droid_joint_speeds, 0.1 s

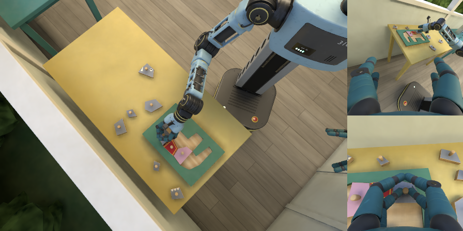R joints 8 30 -4 102 3 -69 129, 573 -409 68, 65 -34 -68, -46 -89 0, 0, tips 19 -6 129, 19 6 128, -19 13 131, -19 -11 131. L joints -7 48 19 134 -84 74 -103, 405 187 248, 37 -77 -52, -77 -57 30, 112, tips 19 66 131, 19 -66 131, -19 -66 131, -19 66 131. Torso joints 680. Base. Camera 656 -310 976, -20 -9 -97, -38 92 -1

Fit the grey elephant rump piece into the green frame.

[0.00, -0.02, -0.02, -0.01, -0.03, 0.01, 0.02, 1.00, 0.000, 0.000, 0.000, 0.000, 0.000, 0.000, 0.000, 0.000, 0.000, 0.000, 0.000, 0.000, 0.00, 0.00, 0.00, 0.00, 0.00, 0.00, 0.00, 0.00, 0.000, 0.000, 0.000, 0.000, 0.000, 0.000, 0.000, 0.000, 0.000, 0.000, 0.000, 0.000, 0.000, 0.000, 0.000, 0.00]
